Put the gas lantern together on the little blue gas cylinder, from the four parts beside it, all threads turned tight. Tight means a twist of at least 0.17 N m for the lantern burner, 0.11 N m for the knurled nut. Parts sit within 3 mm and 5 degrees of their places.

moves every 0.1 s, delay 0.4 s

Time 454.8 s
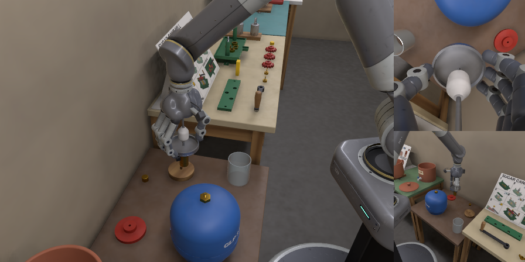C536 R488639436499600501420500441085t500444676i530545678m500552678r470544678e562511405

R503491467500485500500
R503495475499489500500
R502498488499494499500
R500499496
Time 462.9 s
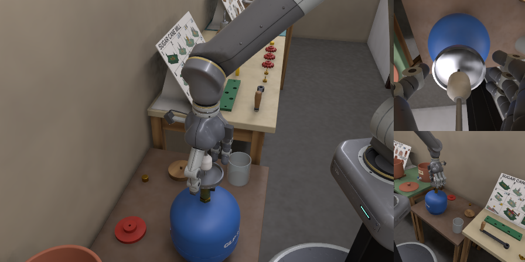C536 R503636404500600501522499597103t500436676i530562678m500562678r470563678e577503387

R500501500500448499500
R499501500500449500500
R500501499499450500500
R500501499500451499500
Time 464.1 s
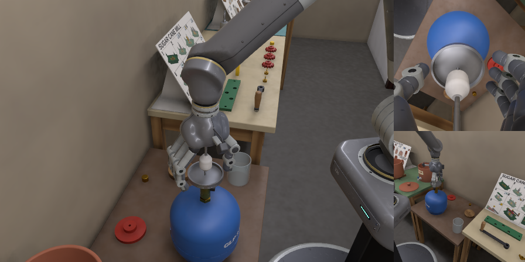C536 R503636404500600500414500449103t500436676i530562678m500562678r470563678e578503395

R501501500500451500500
R501501500500451500500
R501501500500451500500
R501501500500451500500
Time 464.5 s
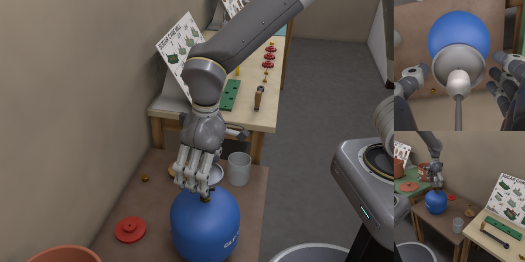C536 R503636404500600500473500404103t500436676i530562678m500562678r470563678e578503397

R500501500500455500500
R500501500500472500500
hold
hold
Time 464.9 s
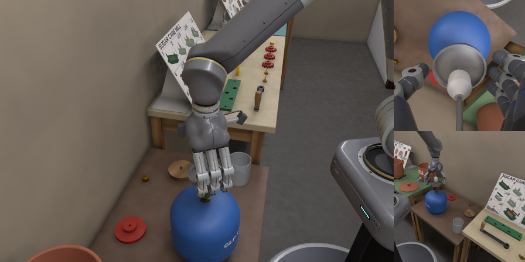C536 R503636404500600500546500411103t500436676i530562678m500562678r470563678e578503399

hold
Rt500509500i500491500m500492500r500491500
R500501501500502500500t500512500i500488500m500489500r500488500
R500501501500503500500i500488500m500489500r500488500
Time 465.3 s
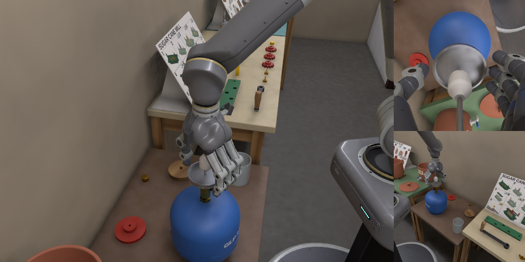C536 R503636404500600500574500432103t500436676i530562678m500562678r470563678e578503400

R500501500500505500500i500488500m500489500r500488500
R500501500500511500500t500496500i500501500m500499500r500501500
R500501500500520500500t500501500i500501500m500497500r500501500
R500501500499533500500t500507500i500499500m500495500r500499500
R499501500499545500500t500509500i500496500m500493500
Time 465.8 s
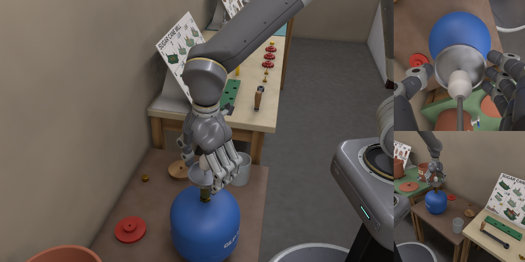C536 R503636404500600500572500431087t500445676i530550678m500555678r470551678e578503400

R499501500500550500500t500513499i500492499m500489499r500492499
R500501500500550500500i500492499m500487499
R499501499500550500500t500513499m500487499r500494500
R499501500500549500500r500496500
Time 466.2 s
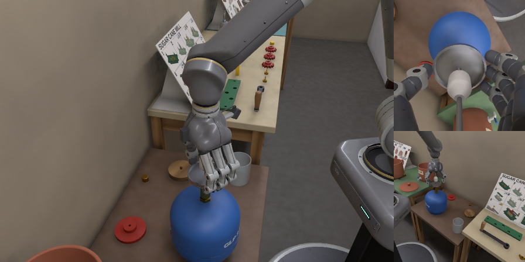C536 R503636404500600500541500409087t500444676i530548678m500554679r470549678e578503399

R499501500500549500500i500494500
R499501500500549500500
R499501500500550500500
R499501500500550500500
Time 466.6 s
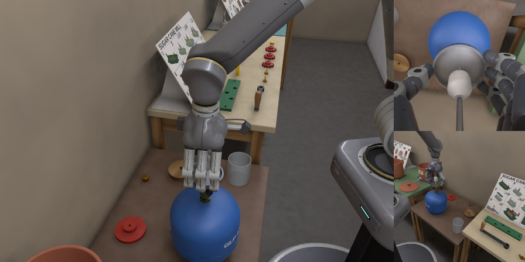C536 R503636404500600500466500406085t500445676i530546678m500553678r470544678e578503397

R498501500500551500500
R498501500500551500500
R498501500500551500500
R498501500500552500500
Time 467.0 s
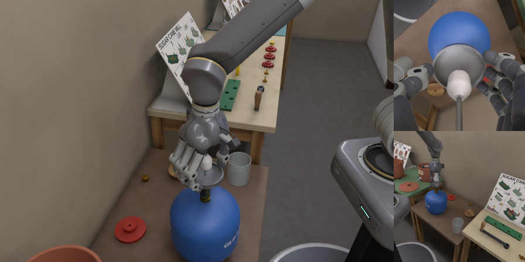C536 R503636404500600500411500455085t500445676i530545678m500553678r470544678e577503394

R498501500500552500500
R498501500500551500500
R498501500500551500500
R498501500500551500500
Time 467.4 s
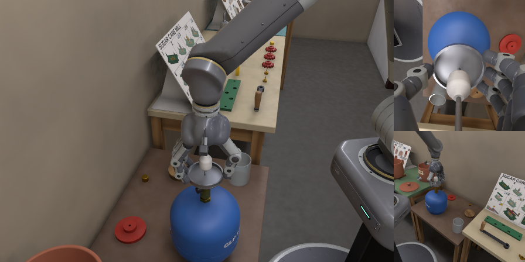C536 R503636404500600500405500531085t500444676i530545678m500553678r470544678e577503392

R498501500500551500500
R498501501500552500500
R498501501500551500500
R498501501500551500500
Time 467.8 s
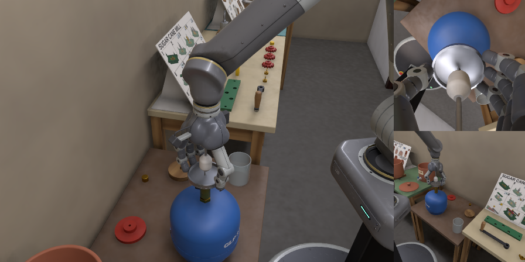C536 R503637404500600500455500589085t500444676i530545678m500553678r470544678e577503389

R498501501500552500500
R498501501500552500500
R498501501500551500500
R499501501500551500500
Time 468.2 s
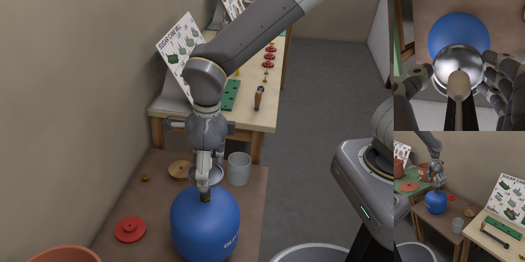C536 R503637404500600500532500595085t500444676i530545678m500553678r470544678e577503386

R499501501500551500500
R499501501500543500500
R499501501500523500500
R499501501500507500500
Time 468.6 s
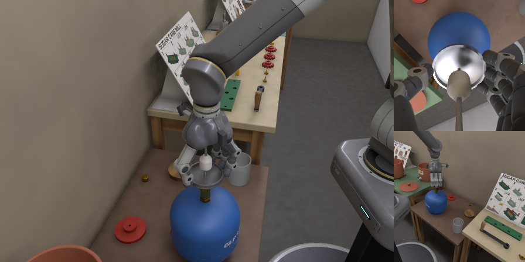C536 R503637404500600500590500544085t500445676i530545678m500553678r470544678e576504383

hold
hold
R500500500500500500500
hold
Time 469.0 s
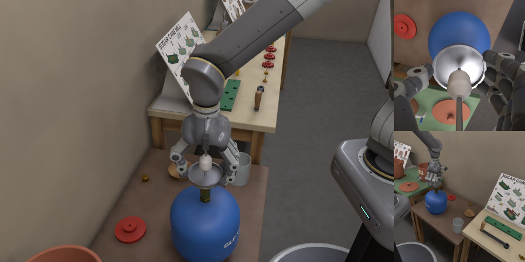C536 R503637403500600500600500495085t500445676i530545678m500553678r470544678e575504380

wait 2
R499501501500499500500t500510500i500496500m500492500r500498500
R499501501500498500500t500503500i500499500m500498500r500499500
Rt500499500i500501500m500501500r500501500
R500501501500497500500t500497500i500502500m500502500r500502500
R500501501500490500500t500496500i500503500m500503500r500503500
R500501501500481500500t500495500i500505500m500504500r500505500
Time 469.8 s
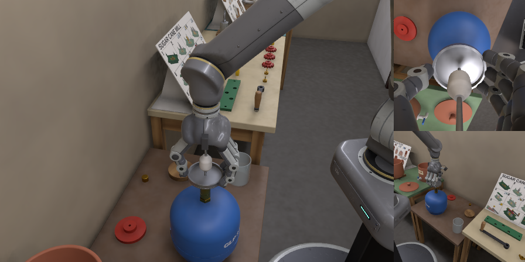C536 R503637403500600500600500495086t500445676i530546678m500554678r470545678e575504380

R500501502500466500500t500491500i500514500m500509500r500518500
R500501501499454500500t500495500m500505500r500515500
R500501501499449500500r500510500
R500501501500448500500r500502500
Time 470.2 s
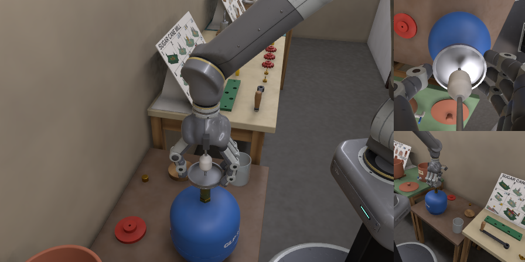C536 R503637404500600500600500506092t500442676i530549678m500557678r470547678e576504381

R500501500500448500500
R499501500500447499500
R499501501500447499500
R500501501500448500500
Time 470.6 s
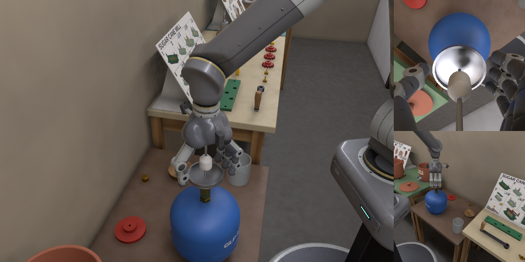C536 R503637404500600500574500568103t500436676i530561678m500562678r470562678e576504385

R500501500499448500500
R500501500499448499500
R499501500500448499500
R500501500500448500500
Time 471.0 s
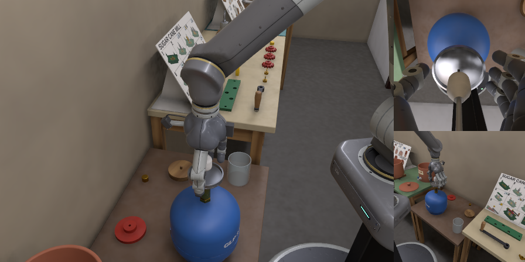C536 R503637404500600501503499600103t500436676i530562678m500562678r470562678e577503388

R500501500500448500500
R500501500500448500500
R500501500500448499500
R500501500500449499500
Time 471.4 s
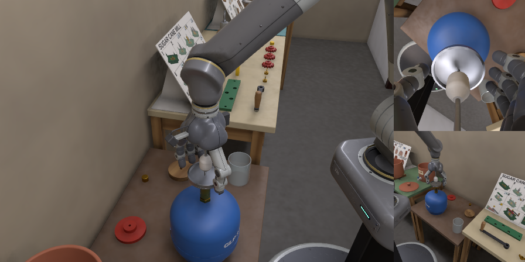C536 R503637404500600500431500572103t500436676i530562678m500562678r470562678e577503391

R500501499500450499500
R500501499500450500500
R500501500500450500500
R501501500500451499500
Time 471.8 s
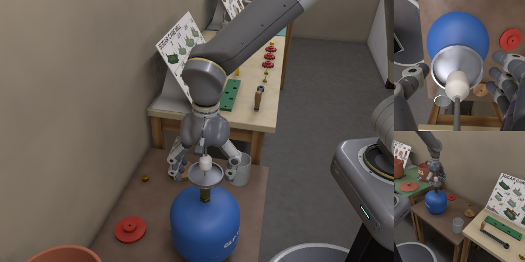C536 R503637404500600500400500502103t500436676i530562678m500562678r470562678e577503393

R501501500500451499500
R500501500500450500500
R500501500500450500500
R501501500500450500500
